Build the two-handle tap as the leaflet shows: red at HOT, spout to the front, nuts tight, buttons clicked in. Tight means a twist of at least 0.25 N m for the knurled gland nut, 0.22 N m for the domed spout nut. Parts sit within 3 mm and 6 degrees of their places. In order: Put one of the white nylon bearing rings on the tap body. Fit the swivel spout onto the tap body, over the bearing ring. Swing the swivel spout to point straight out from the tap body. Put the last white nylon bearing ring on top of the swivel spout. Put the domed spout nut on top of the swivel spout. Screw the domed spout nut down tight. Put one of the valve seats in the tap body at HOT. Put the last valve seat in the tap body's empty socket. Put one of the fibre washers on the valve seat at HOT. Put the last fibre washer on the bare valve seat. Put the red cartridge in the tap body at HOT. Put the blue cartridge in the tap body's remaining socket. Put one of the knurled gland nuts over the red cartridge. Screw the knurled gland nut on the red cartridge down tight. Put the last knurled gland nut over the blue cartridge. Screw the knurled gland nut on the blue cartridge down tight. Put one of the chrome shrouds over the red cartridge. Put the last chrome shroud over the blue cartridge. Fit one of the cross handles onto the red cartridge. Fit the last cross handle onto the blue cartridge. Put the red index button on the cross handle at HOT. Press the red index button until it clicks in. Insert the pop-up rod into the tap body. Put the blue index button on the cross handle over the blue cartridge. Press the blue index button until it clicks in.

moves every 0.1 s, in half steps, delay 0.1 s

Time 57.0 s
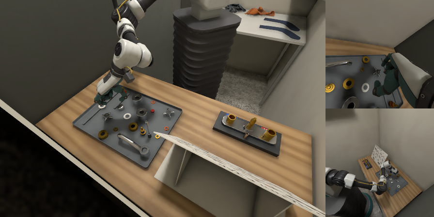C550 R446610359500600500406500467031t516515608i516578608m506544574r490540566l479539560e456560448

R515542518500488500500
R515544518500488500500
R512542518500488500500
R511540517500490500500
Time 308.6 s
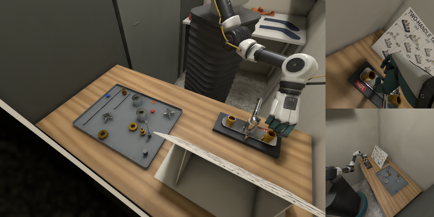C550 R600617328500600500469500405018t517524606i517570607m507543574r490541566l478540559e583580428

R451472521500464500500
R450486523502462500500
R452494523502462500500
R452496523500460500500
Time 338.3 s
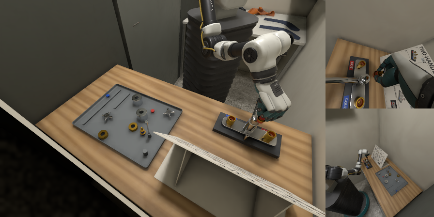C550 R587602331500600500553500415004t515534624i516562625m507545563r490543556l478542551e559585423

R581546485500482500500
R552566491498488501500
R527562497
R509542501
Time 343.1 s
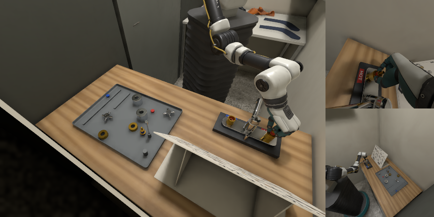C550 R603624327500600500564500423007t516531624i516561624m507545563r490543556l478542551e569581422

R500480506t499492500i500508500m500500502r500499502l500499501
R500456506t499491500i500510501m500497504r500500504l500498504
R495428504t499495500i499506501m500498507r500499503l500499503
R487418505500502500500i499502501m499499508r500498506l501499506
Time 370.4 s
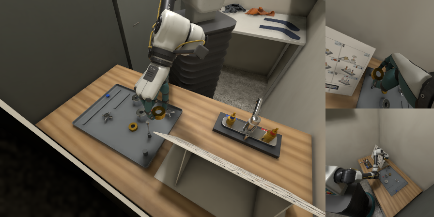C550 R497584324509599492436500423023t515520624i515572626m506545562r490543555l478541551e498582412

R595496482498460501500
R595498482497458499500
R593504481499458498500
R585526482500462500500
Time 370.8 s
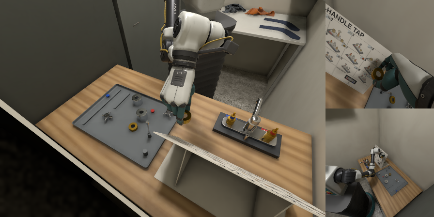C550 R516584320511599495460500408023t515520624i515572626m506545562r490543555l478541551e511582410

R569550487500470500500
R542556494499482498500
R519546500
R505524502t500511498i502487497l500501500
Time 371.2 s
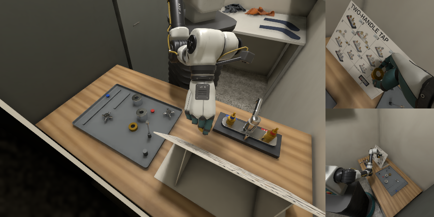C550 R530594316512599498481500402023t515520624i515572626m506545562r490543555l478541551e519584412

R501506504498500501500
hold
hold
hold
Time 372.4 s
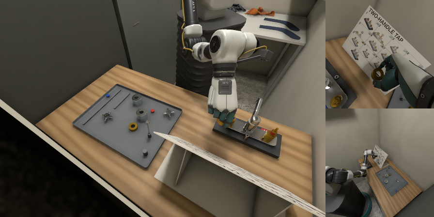C550 R550596327512599497481500402023t515519624i515571625m506545562r490543555l478542551e539585423

B496544500
B497534499
B498521500
hold
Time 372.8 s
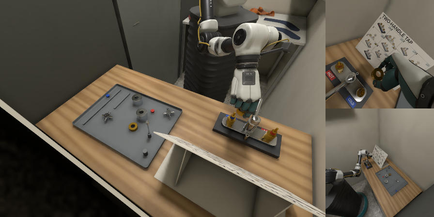C550 R568596335512599497481499402023t515519624i515571625m506545562r490543555l478542551e555584431

hold
hold
hold
hold
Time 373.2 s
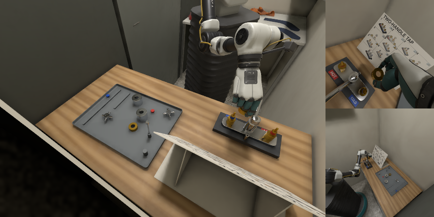C550 R568597335512599497481500402023t515519624i515571625m506545562r490543555l478542551e557584432

hold
hold
hold
hold
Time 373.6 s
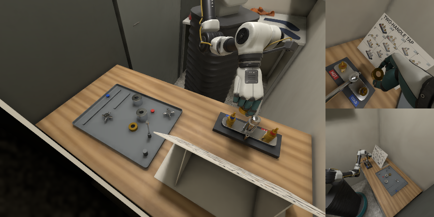C550 R569596336512599497481499402023t515519624i515571625m506545562r490543555l478542551e557585432

hold
hold
R519496500500494500500
R539494495500488500500
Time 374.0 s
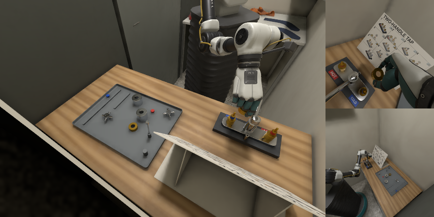C550 R568596335512599497481500402023t515519624i515571625m506545562r490543555l478542551e557585432

R563494487500480500500
R580496481500474500500
R594500478500468500500
R597508480498468501500
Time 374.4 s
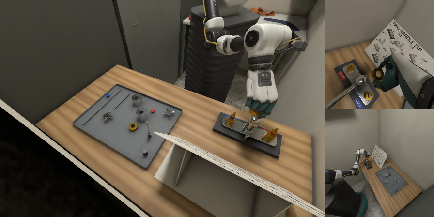C550 R580596333512599499494500400023t515519624i515571625m506545562r490543555l478542551e564581429

R591526481498470501500
R579548483500474500500
R556566489500480500500
R530572496497490499500
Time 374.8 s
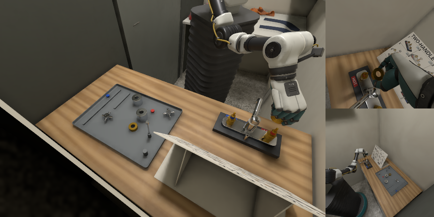C550 R598602328512599502515500401023t515519624i515571625m506545562r490543555l478542551e574576427

R511560501497496499500
R503536503
R501516502
R501510504
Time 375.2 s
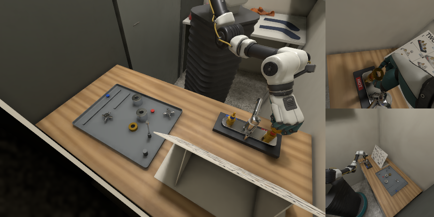C550 R602614327512599502520500402023t515519624i515571625m506545562r490543555l478542551e575576428

Rt502512498i501489497
hold
hold
hold
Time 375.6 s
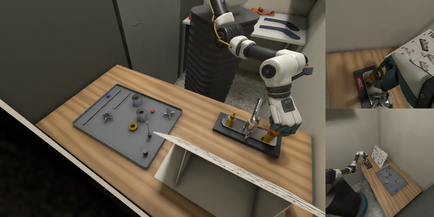C550 R602616327512599502520500402023t516519624i515571625m506545562r490543555l478542551e575577428

hold
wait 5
Rt499512498
hold
hold
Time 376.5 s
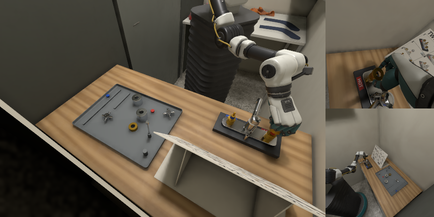C550 R602616327512599502520500402023t515519624i515571625m506545562r490543555l478542551e575577428

R501498502
R503502501
R503506503
R503506503
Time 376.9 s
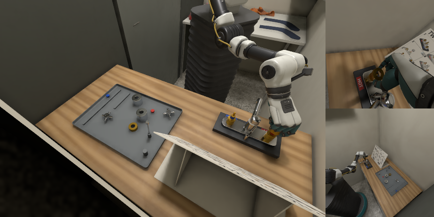C550 R602617327512599502520500402023t515520624i515571625m506545562r490543555l478542551e575577428

R503506503
R503506503500500500500
R503506503
R501508504
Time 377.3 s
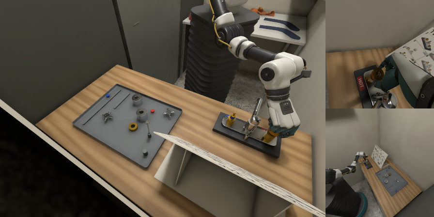C550 R602619327512599502520500402023t515520624i515571625m506545562r490543555l478542551e575577428

R501506504
R501508504
R501506502
R501508502
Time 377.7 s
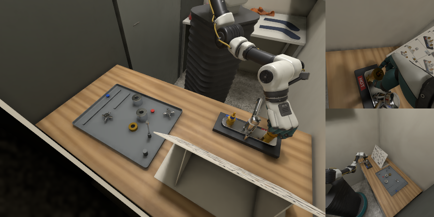C550 R602622327512599502520500402023t515520624i515571625m506545562r490543555l478542551e575577428

R501506502
R501506504
R501504504
hold
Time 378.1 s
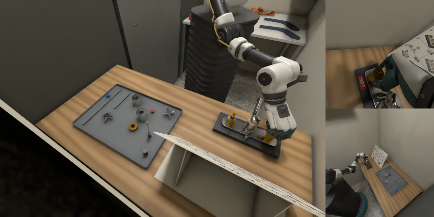C550 R602624327512599502520500402023t515520624i515571625m506545562r490543555l478542551e575577428

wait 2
Rt501506499i501494499m500500501r500500501l500500501
Rt500496500i500504500m500500502r500499502
Rt498495500i502505500m500500503r500499502l500499502
Rt491497500i508502500r500499502l501499502
R501496502t484503500i515497500m500500502r500500502
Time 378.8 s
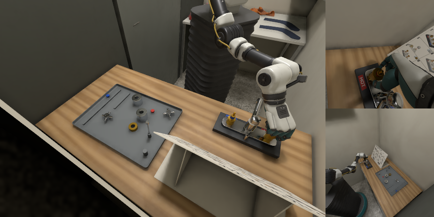C550 R602624327512599502520500402028t514517624i516574625m506545564r490543557l478542552e575577428

Rt482508500i518493500m500499502r500500502l501500502
Rt487509500i512492500
Rt497510500i503491499m500500502
Rt506513500i495488498r500500501
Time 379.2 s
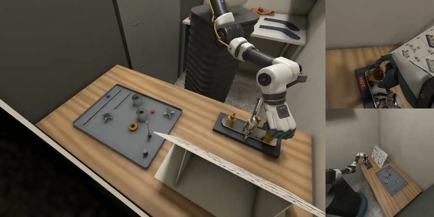C550 R602624327512599502520500402020t495521624i535569625m506544567r490542560l478541554e575577428

Rt510514499i492487497
Rt511508500i494491498l500500501
Rt511507500i493491497
Rt512507500i492492497m500500501
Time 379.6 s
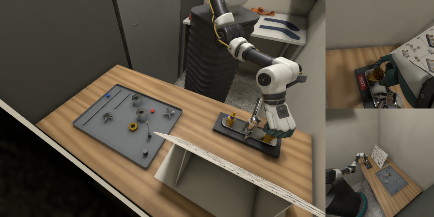C550 R602624327512599502520500402012t497527624i532564625m506545568r490542560l478541555e575577428

Rt513508499i492492497
Rt514509498i491492497
Rt515510498i491492497r500500501
Rt514511497i491491497
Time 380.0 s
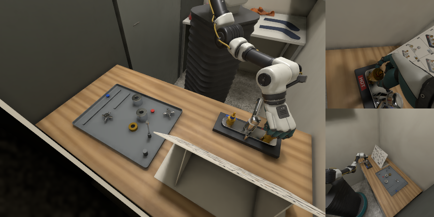C550 R602624327512599502520500402019t504522625i525568625m506545569r490542561l478541555e575577428

Rt513513497i493489497
Rt511514497
Rt505500499i497502500
Rt503497499i499505500
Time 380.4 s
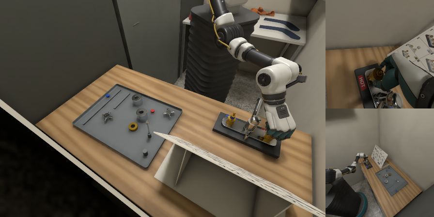C550 R602624327512599502520499402023t515519625i515570625m506545569r490542561l478541556e575577428

Rt501496500i499506500
Rt494497500i504503500
Rt486501500i513499500
Rt480506500i519494500
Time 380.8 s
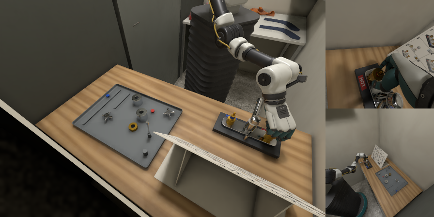C550 R602624327512599502520500402030t516515624i515575625m506545569r490542561l478541556e575577428

Rt482509500i517492500
Rt492510500i508491499
Rt502512500i498489499
Rt509514500i493487498
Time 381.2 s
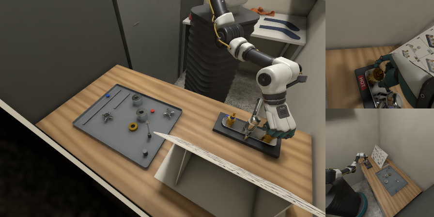C550 R602624327512599502520500402018t494523624i535567625m506545569r490542561l478541556e575577428

Rt511509500i493490498
Rt511508500
Rt512507500i493492497
Rt512508499i492493497
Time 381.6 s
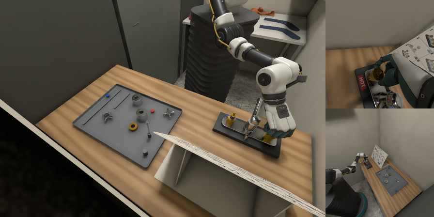C550 R602624327512599502520500402013t498526625i532563625m506545569r490542561l478541556e575577428

Rt514508498i491493496
Rt515509498i491492497
Rt514511497i491491497
Rt513512497i492490497
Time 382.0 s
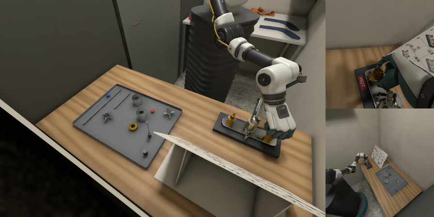C550 R602624327512599502520500402020t505521625i524568625m506545569r490542561l478541556e575577428

Rt512514497i495489498
Rt506500500i496502501
Rt503498500i498504501
Rt502496500i499505500
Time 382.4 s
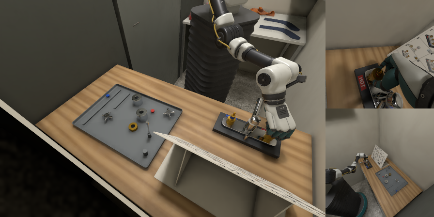C550 R602624327512599502520499402023t516519625i515571625m506545569r490542561l478541556e575577428

Rt498496499i502504499
Rt489499499i509501499
Rt481504500i517496500
Rt480508500i519492500
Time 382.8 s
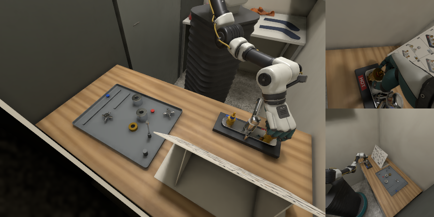C550 R602624327512599502520500402030t513515624i517575625m506545569r490542561l478541556e575577428

Rt488510500i512491500
Rt499511500i502490499
Rt507513500i494488498
Rt509513500i492487497
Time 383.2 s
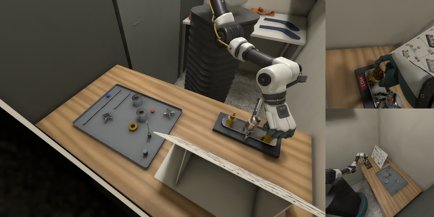C550 R602624327512599502520500402015t495525624i535565625m506545569r490542561l478541556e575577428

Rt511509500i493491497
Rt511508500i493491497
Rt512508499i492492497
Rt513508499i491492497
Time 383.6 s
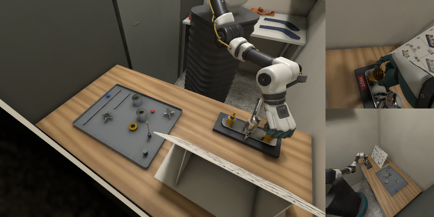C550 R602624327512599502520500402015t499525624i530565625m506545569r490542561l478541556e575577428

Rt515509498i491492497
Rt515510498i491491497
Rt515512497i492490497
Rt513514497i494489497
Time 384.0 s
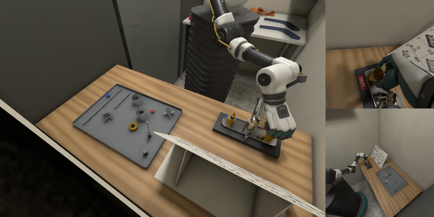C550 R602624327512599502520500402022t508520625i521569625m506545569r490542561l478541556e575577428

Ri496488497
Rt504499499i497503500
Rt502496499i498505500
Rt500496500i500505500
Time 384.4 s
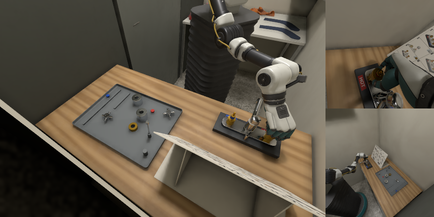C550 R602624327512599502520500402026t517517624i514573625m506545569r490542561l478541556e575577428

Rt492498500i506503500
Rt484502500i514498500
Rt480507500i519493500
R501498504t484510500i515491500
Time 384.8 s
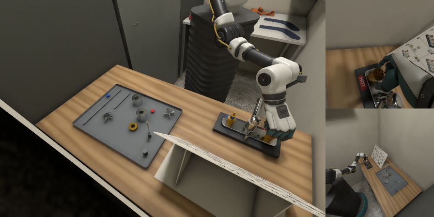C550 R602624327512599502520500402028t505516624i524574625m506545569r490542561l478541556e575577428

Rt494511500i506491499
Rt504513500i497489498
Rt510514499i493487497
Rt511508500
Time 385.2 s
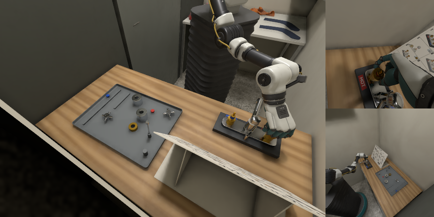C550 R602624327512599502520500402011t496528624i533563624m506545569r490542561l478541556e575577428

Rt511507500i493491498
Rt512506500i492492497
Rt513507499i491492497
Rt514508499i491492497
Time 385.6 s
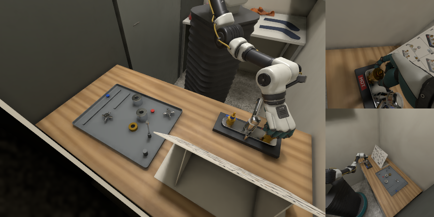C550 R602624327512599502520500402015t500525624i530565625m506545569r490542561l478541556e575577428

Rt515509498i491492497
Rt514511497i491491497
Rt513512497i492490497
Rt511513497
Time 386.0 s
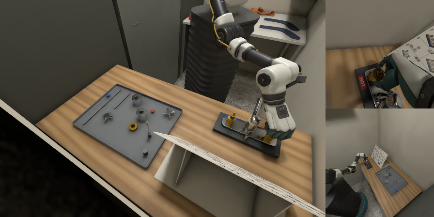C550 R602624327512599502520499402022t510520625i519570625m506545569r490542561l478541556e575577428

Rt505500499i497502500
Rt503497500i499505501
Rt501496500i499505500
Rt496496500i503503500
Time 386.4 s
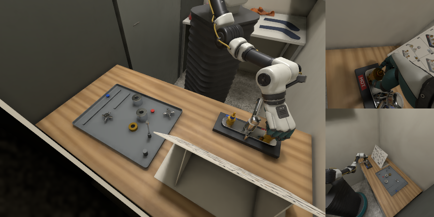C550 R602624327512599502520500402027t517517624i514574625m506545569r490542561l478541556e575577428

Rt487499500i511500500
Rt481505500i518495500
R501496502t481509500i518492500
Rt490510500i510491499
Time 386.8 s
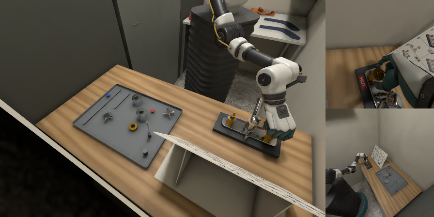C550 R602624327512599502520500402026t501518625i529572625m506545569r490542561l478541556e575577428

Rt500512500i500489499
Rt508514500i493487498
Rt510513499i493488497
Rt512508500i494491497
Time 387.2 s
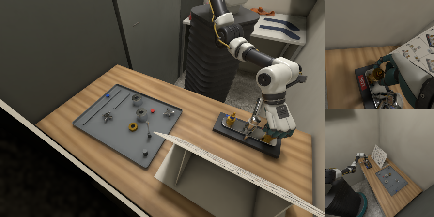C550 R602624327512599502520500402012t496527625i533563625m506545569r490542561l478541556e575577428

Ri493492497
Rt513507499i492493497
Rt514508499i491493497
Rt515509498i491492497
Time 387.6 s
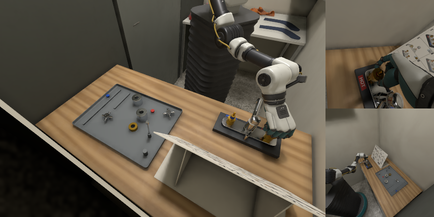C550 R602624327512599502520500402018t502523625i528566625m506545569r490542561l478541556e575577428

Rt515511498i491491497
Rt514512497i492490497
Rt512514497i494489497
hold
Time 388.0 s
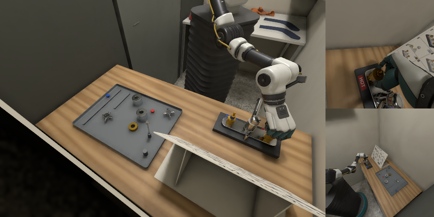C550 R602624327512599502520499402023t512519625i518569625m506545569r490542561l478541556e575577428

Rt503498499i497504500
Rt502496499i499506500
Rt499496499i500505500
Rt492498500i508502500
